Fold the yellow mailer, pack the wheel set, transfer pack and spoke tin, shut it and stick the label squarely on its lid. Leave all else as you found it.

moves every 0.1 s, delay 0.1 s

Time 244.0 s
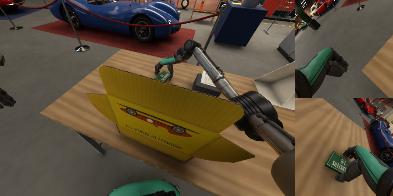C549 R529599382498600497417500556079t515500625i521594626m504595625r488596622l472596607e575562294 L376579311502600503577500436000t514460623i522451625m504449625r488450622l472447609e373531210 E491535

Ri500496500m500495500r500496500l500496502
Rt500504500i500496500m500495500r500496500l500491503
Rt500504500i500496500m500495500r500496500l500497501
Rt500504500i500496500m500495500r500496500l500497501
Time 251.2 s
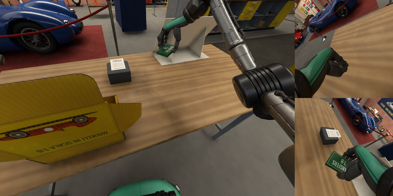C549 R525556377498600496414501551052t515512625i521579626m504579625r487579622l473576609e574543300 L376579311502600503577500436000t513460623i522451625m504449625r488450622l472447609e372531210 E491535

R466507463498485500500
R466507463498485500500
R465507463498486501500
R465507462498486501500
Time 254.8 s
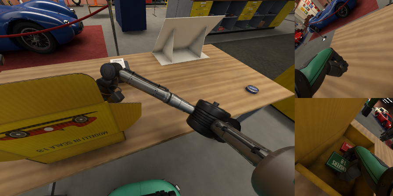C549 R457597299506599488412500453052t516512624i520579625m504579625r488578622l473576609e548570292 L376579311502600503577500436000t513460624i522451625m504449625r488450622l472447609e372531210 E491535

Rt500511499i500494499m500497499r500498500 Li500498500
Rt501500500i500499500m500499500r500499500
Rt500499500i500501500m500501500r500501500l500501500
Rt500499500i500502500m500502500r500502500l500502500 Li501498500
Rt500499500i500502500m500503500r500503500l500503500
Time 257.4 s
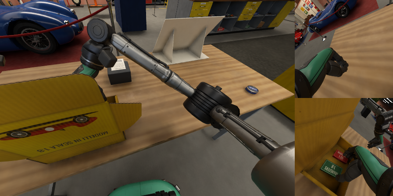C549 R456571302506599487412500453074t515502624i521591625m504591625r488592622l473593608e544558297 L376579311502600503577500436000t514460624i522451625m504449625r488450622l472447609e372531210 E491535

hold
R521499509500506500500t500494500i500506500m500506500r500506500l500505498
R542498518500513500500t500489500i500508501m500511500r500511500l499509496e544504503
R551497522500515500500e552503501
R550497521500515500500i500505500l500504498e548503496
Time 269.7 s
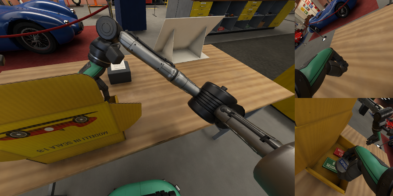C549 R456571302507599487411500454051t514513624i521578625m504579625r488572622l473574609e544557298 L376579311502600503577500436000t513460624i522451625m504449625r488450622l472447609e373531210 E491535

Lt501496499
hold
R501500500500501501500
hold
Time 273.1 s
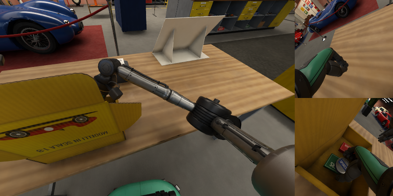C549 R456593300507599488412500453073t515502624i521591626m504590625r488591622l473592608e548568293 L376579311502600503577500436000t513460624i522451625m504449625r488450622l472447609e372531210 E491535

R500454502
R498449506e490472511
R498459507
R499480504
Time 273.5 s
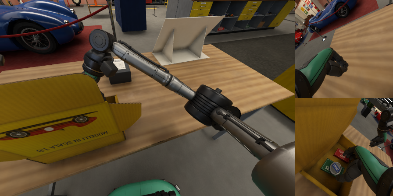C549 R455572302506599488412500453073t515502624i521591626m504590625r488591622l473592608e544557298 L376579311502600503577500436000t513460624i522451625m504449625r488450622l472447609e373531210 E491535

R500496501
hold
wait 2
R500499499 L500498500
R500493499e496498496 L500492499e500495499
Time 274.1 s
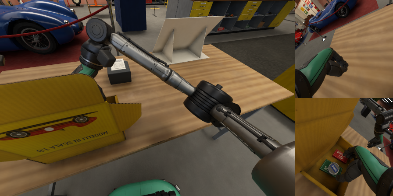C549 R455571302506599488412500453073t515502624i521591626m504590625r488591622l473592608e544557298 L376579311502600503577500436000t513460624i522451625m504449625r488450622l472447609e372531210 E491535

R500483499e493491491 L500483499501500500500e501487498
R500476499e492483488 L500476499e501483498
R501474499501500500500e492481488 L501474498e501484500
R501477499e492482488 L501478499e501488501
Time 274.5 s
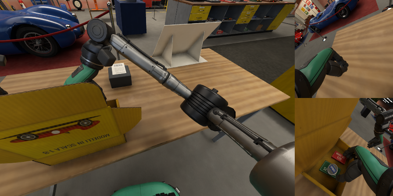C547 R455571305506599488412500453073t515502624i521591626m504590625r488591622l473592608e540558297 L375578314502600504577501436000t513460624i522451625m504449625r488450622l472447609e372532213 E491535

R500482501500500500500e494482488 L500482501e502490501
R499489501499500500500e495483488 L500489501499500500500e502492501
R500496501e496493491 Le502498502
R500501500 L501501500
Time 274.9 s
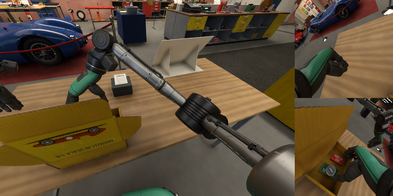C545 R454574310506599488412500453073t515502624i521591626m504590625r488591622l473592608e538562298 L374582318502600503577500437000t513460624i522451625m504449625r488450622l472447609e372539217 E491535

L500502501
hold
hold
R505500502497507501500t500503500i500498500m500497500r500498500l500496501e511502502 L515482496499504500500i501497500r500499500l500499500
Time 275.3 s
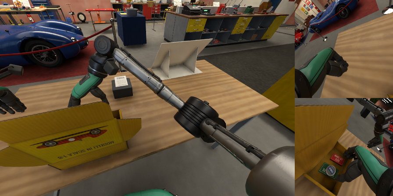C544 R454576310506599488412500453073t515502624i521591626m504590625r488591622l473592608e537564297 L374583319502600503577500436000t513460624i522451625m504449625r488450622l472447609e373541218 E491535

R509503505494514502500t500506500i500496500m500495500r500496500e523505503 L529467493498509499500t500504500i501490502m499494501r499493501l499494501
R511504506493516503500i500496500e528506503 L534460492498510499500t500517501i502480503m499483502r499485501l499485501
R511504506493516503500t500506500m500499500r500497500e528506501 L534460493498510500500t500525500i502474501m500482500r500482500l500481500
R510504506493516503500t501516499i500492500m500496500e525508498 L535461492498510499500i500477499m500482500r500481499l501485499
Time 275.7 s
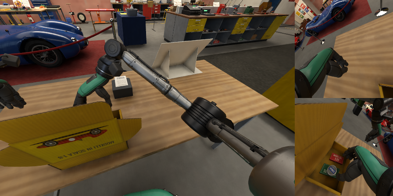C544 R457577312501598480405495468064t515507624i521587625m504586625r488588622l473588609e545565298 L384572317503600501571498429007t513465624i522444627m504442626r487442622l471440610e372539219 E491535

R510504506493516503500t500499500i500499500m500500501 L535463491498510499500t501510499i499485498m500489499l501491499
R510505505494517502500t500495500 L536465488498510499500t501503500i498495498l501493499
R510505505494517502500m500501500 L537467485497509499500
R511504506493516503500 L539470483497508499500e503499522
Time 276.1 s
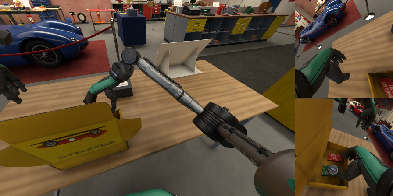C544 R461579314492595472401489493059t515511624i521584626m504585626r488587622l473588609e555570296 L399557312503600498559496420047t514484624i522421626m504424625r487423621l472424609e373542226 E491535

R511504506493516503500 L540473481498508499500t500499500e502491518
R510504505494516503500 L540476478499507499500e502485515
R510504505494516503500 L540478476498507499500t501499500i500501500e502482515
R510504505493516502500 L540478476498507499500e505478518
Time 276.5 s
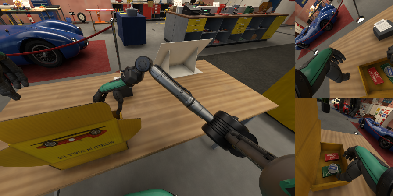C544 R465581316478591465404485522062t515508624i521585625m504585625r488587622l473588609e565577291 L418544303504600495549494413046t514484624i521423625m504424625r487423621l473421609e375537235 E491535

R510504505493516502500 L541478476498506499500e505473517
R511505505493516503500 L541479476498506499500e506466514
R511506505493516503500 L541479475498507499500e507464513
R510505505494517502500e509505492 L541479475498506499500e510464514
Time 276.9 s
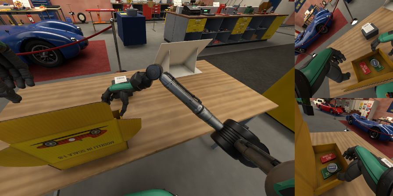C544 R469583318467587463411485543062t515508624i521585625m504585625r488587622l473588609e571580287 L433536293503600492541492409045t515483624i521423625m504424625r487423621l473421609e376528240 E491535

R510505504494517502500 L539482477498506499500e513465514
R511504504494516503500 L532498482499505499500e509476507
R511505504493516503500 L524514487499504499500e504486499
R509506504493516503500 L512514493e501495498
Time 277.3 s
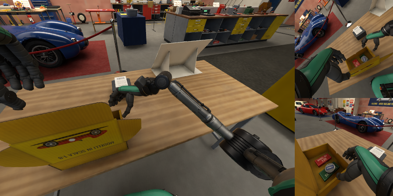C544 R473585321455582465425487565062t515508624i521585625m504585625r488587622l473588609e577584281 L449530284502600491533490406045t515483624i521423625m504424625r487423621l473421609e380515245 E491535

R509504505494516502500 Le499498498
R510504505494516502500 L500500500
R510505504493516503500
R509506503493516503500
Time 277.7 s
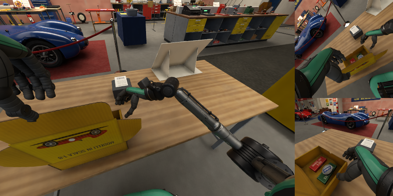C544 R477587323444577469444492583062t515508624i521585625m504585625r488587622l473588609e582587275 L452534282503599490531489406045t515483624i521423625m504424625r487423621l473421609e381513245 E491535

R506507503494516502500
R493514499495513502500
R482520494496509501500 L500500500
R485514494498505500500
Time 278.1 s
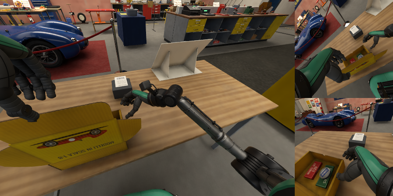C544 R478591324434572476465498594062t515508624i521585625m504585625r488587622l473588609e583591268 L452534282503599490531489406045t515483624i521423625m504424625r487423621l473421609e381513245 E491535

hold
hold
hold
hold
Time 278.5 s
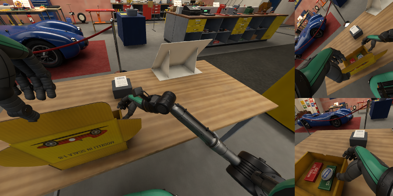C544 R474594323433571478469500595062t515508624i521585625m504585625r488587622l473588609e580593267 L452534282503599490531489406045t515483624i521423625m504424625r487423621l473421609e381513245 E491535

E502501
E518503
E547508
R500500500 E581514
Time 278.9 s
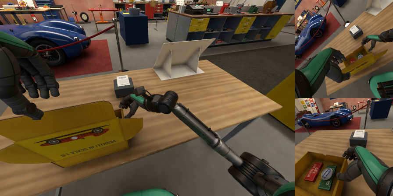C545 R478594324432571481472500596062t515508624i521585625m504585625r488587622l473588609e581593264 L455534284503599489527489404045t515483624i521423625m504424625r487423621l473421609e382513249 E494536

E610518
E625521
E623521
E604518
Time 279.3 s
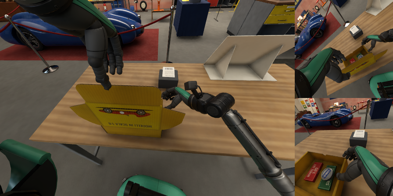C549 R528593323432571517524500597062t515508624i521585625m504585625r488587622l473588609e588592220 L489532300497599490476489403045t515483624i521423625m504424625r487423621l473421609e408511306 E524541

E571512
hold
hold
hold
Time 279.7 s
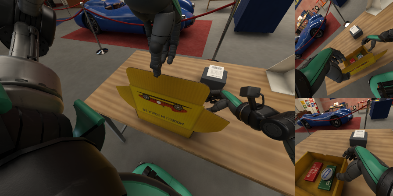C550 R550592314437571532546500589062t515508624i521585625m504585625r488587622l473588609e584591200 L506532301495599490454489412045t515483624i521423625m504424625r487423621l473421609e429511326 E537543

hold
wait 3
R501500500 L501500500 B500499501
R502500501500501500500 L502500502499501500500 B499497505
R505499501500502500500 L504499504499502500500 B497495509
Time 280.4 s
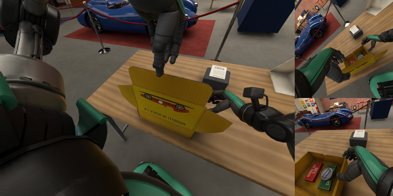C550 R551592314438571533547500588062t515508624i521585625m504585625r488587622l473588609e584591199 L507532301495599490453489412045t515483624i521423625m504424625r487423621l473421609e430511327 E538543

R506499501500503500500 L505499505500503500500 B496493513
R507499500500504500500 L505499505501504500500 B495491517
R507500501500504500500 L506500507500504500500 B495490519
R508500501500504500500 L507500508500504500500 B495489520
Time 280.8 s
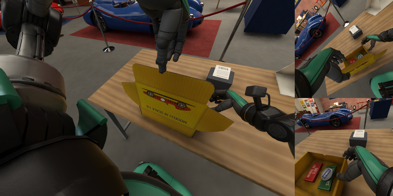C550 R554592315440571536552500586062t515508624i521585625m504585625r488587622l473588609e584592199 L509532305494599490448488415045t515483624i521423625m504424625r487423621l473421609e430512328 E538543

R508500502500504500500 L508500508500504500500 B495490520
R508500502500503500500 L507500507500503499500 B495490518
R506499501500503500500 L505499506501503499500 B496492515
R505499500 L504499504 B497494512
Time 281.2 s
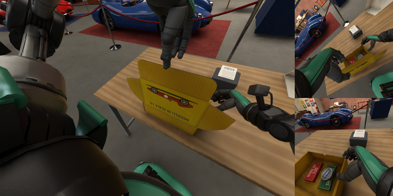C550 R557592316441571539556500583062t515508624i521585625m504585625r488587622l473588609e583592199 L512532307494599490445489418045t515483624i521423625m504424625r487423621l473421609e431513329 E538543

R503500501500501500500 L503500503500501500500 B498496508
R501500501500501500500
hold
hold
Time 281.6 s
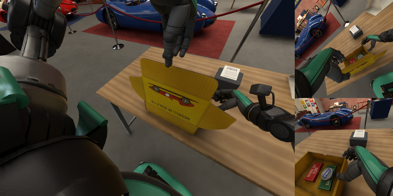C550 R558592316442571540557500582062t515508624i521585625m504585625r488587622l473588609e583592199 L513532308494599491443489418045t515483624i521423625m504424625r487423621l473421609e431514328 E538543

hold
R500500500
hold
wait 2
R500506500 L501509501499500501500t500495500i500505500m500505500r500505500l500506500
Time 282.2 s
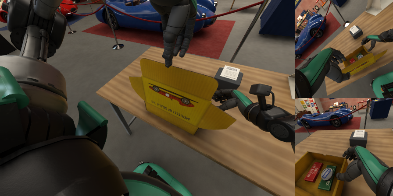C550 R558592316442571540557500582062t515508624i521585625m504585625r488587622l473588609e583592198 L513532308494599491443489418045t515483624i521423625m504424625r487423621l473421609e431514328 E538543

R500512500 L502519502
R500515500 L502523503498500501500i500505500m500505500r500505500l500505500
R499514500 L501520503498500501500t500497500i500505500m500505500r500505500l500505500
R498513500m499502501 L500512502t500497500i500505500m500505500r500505500l500505500
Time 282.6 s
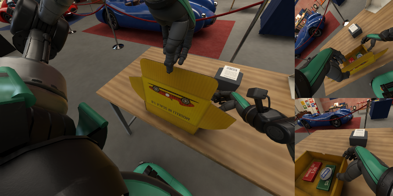C550 R558595316442571541557499582061t515508624i521585625m505584624r488587622l473588609e582592197 L514539309492599489443487419036t515479624i521428625m504429625r487428621l473427609e430517329 E538543

Lt500497500i500505500m500505500r500505500l500505500
R499507500500500500500t491500500 L501501501t500496500i500505500m500505500r500505500l500505500
Rt490501500 Lt500496500i500505500m500505500r500505500l500505500
Rt488501500 Lt500496500i500506500m500505500r500505500l500505500
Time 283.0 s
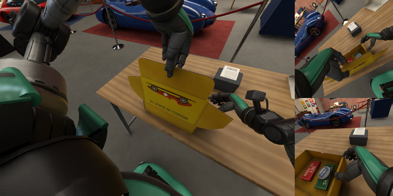C550 R558597316441570540557500582063t522508624i521585625m504586625r488587622l473588609e582593197 L514542310492599488443486419026t515476624i521435626m504435625r487435621l473433609e430518329 E538543

Rt487501500 Lt500496500i500506500m500505500r500505500l500505500
Rt485501500 Lt500496500i500506500m500505500r500505500l500504500
Rt484500500 Lt500496500i500506500m500505500r500505500l500505500
Rt483500499 Lt500496500i500506500m500505500r500505500l500505500
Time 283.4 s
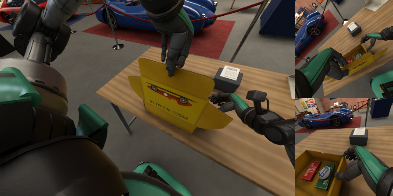C550 R558597316441570541557501582062t521508625i521585625m504586625r488587622l473588609e582593197 L514542310492599488443486419013t515470624i521443626m504442625r487442621l472440609e430518329 E538543

Rt482500499 Lt500496500i500506499m500505500r500505500l500505500
Rt482500498 Lt499495500m500505500r500505500l500504500
Rt481501498 Lt499495500
Rt480501498 Lt500497500i499500500
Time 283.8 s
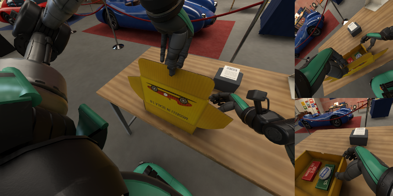C550 R558597316441570541557501582062t520508625i521585625m504586625r488587622l473588609e582593197 L514542310492599488443486419003t515466624i521449625m504448625r487447622l472446609e430518329 E538543

Rt480501498 Lt502486495i499507497m501504498r500505500l500505500
Rt480501498 L500500501t504471487i498516493m501508495
Rt479500498 Lt505462478i498521489m501511493r502506497
Rt479500497 L501500501t505463479r502508496
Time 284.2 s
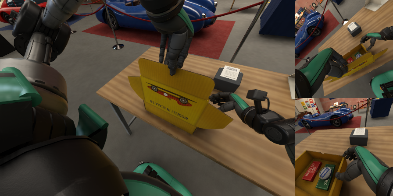C550 R558596316441569541557501582062t518508624i521585625m504586625r488587622l473588609e582593197 L514542310492599488443486419000t516463624i522450625m504449625r486450623l472450609e430518329 E538543

Rt478501497 Lt505462479i496521489m501512494
R500509500 L501500502r501507497
Rt479501497
Lr502507497
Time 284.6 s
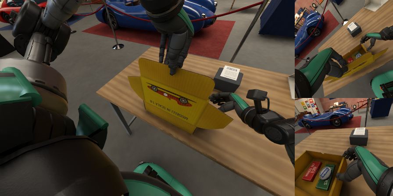C550 R558596316441569541557501582063t516508624i521585625m504586625r488587622l473588609e582593197 L514542310492599489443486419000t515463624i521451625m508451625r487451622l472451609e430518329 E538543

hold
R501508500 L502500502496500503500
R501506500 L504501505490500507500
R501505500 L505501508486499510500
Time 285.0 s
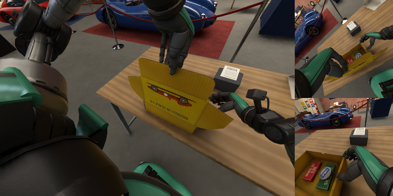C550 R558596316441570541557501582063t515508624i521585625m503586625r488587622l473588609e582593197 L514542310489598485443481420000t516463624i521451625m508451625r487451622l472452609e431518329 E538543

Rm501499500 L505501508485499511500
L505502508485499511500
Rt503500501e500500497 L505502507485500511500t506461478i498520490m497512493r502507496e515497503
Rt515499503 L505502507485500511500e515492502
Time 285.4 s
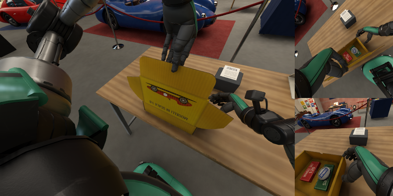C550 R558597316442570541557500582061t497509622i522585625m504585625r488587622l473588609e582593197 L516542312474589463449455427000t516463624i521451625m508450625r487452622l472452609e437519331 E538543

Rt516499502i499501500 L505503508485499510500e514492502
Rt510500501 L507505510486499510500m500511494e515492502
L509509513487500510500e518494502
L510511515490500507500i498521489m502509496r501505498e516494502
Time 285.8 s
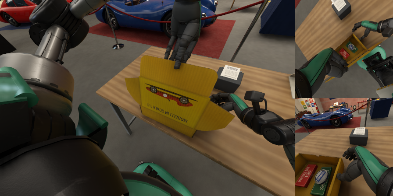C550 R558597316442571541557500582063t513508624i521586625m504585625r488587622l473588609e582593196 L518543316462575446457434439000t515463624i521450625m502451625r488453621l472452609e443516331 E538543

Rt502500500 L509515515495500504500m503507497r501503498e512498501
L507517510e506501501
Rt503500500 L502523502500500501500m500508495
L497526494498500502500
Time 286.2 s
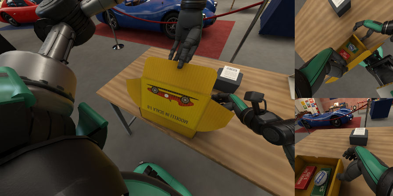C550 R558598316442571541557500582062t514508624i521586625m504585625r488587622l473588609e582593196 L522549321459569441460428443000t515463624i521451625m504452625r488453621l472452609e448514332 E538543

L493524488496500503500
L490522485495500504500
L489522485494500505500t507464480i498522488r501509495
Rt502500500
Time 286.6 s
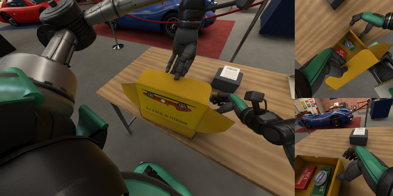C550 R558597316442570541557500582063t515508624i521586625m504585625r488587622l473588609e582593197 L519557317456562435464422449000t515462623i521448626m502450626r488448623l472452609e447518333 E538543

L501500504502500500500
L506486512506500497500
L508476513508500496500
L506478510507500497500
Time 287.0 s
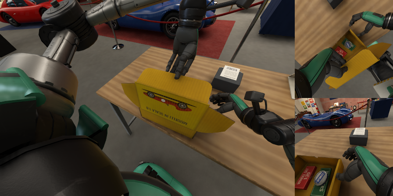C550 R558597316442570541557500582063t516508624i521586625m504585625r488587622l473588609e582593196 L520553319456564437463423448000t515461623i521451625m502450626r487449622l472452609e448517333 E538543

L503488504
Rt501501500 L501497501502500499500
Rt500501501
hold
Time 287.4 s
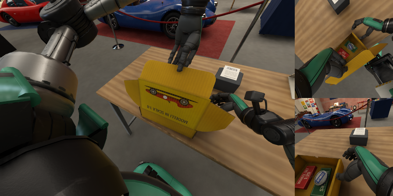C550 R558597316442570541557500582063t516508624i521586625m504585625r488587622l473588609e582593196 L521550320458567439462426445000t515462623i521451625m502450625r487451621l472452609e449516332 E538543

Lt503480492i499511495m502505497r501503498
Rt499501500 Lt500499500i500501500m500500501r500499500
Lt500501500i500499500m500499500l500499500
Lt500501499i499499499m499498499r500498500l500498500
Rt499500499 Lt500501499i500498499m499498499r500498500l500497500
